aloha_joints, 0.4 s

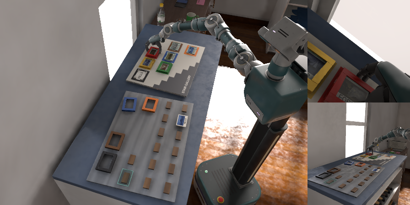R joints 50 96 -88 52 134 -27 -24, 311 -804 33, 0 -1 -100, 78 -62 1, 76, tips 15 4 124, 24 95 125, 6 95 125, -10 43 56, -22 42 50. Torso joints 714. Base. Camera 792 577 1144, -22 -62 -75, -95 32 1
[0.865, 1.674, -1.533, 0.904, 2.343, -0.480, -0.420, 0.79, 0.015, 0.004, 0.124, 0.024, 0.095, 0.125, 0.006, 0.095, 0.125, -0.010, 0.043, 0.056, -0.022, 0.042, 0.050, 0.714, 0.000, 0.000, 0.000]

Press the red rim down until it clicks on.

[0.877, 1.675, -1.505, 0.884, 2.325, -0.525, -0.415, 0.87, 0.015, -0.002, 0.124, 0.024, 0.096, 0.125, 0.006, 0.096, 0.125, -0.010, 0.041, 0.061, -0.021, 0.040, 0.055, 0.714, 0.000, 0.000, 0.000]
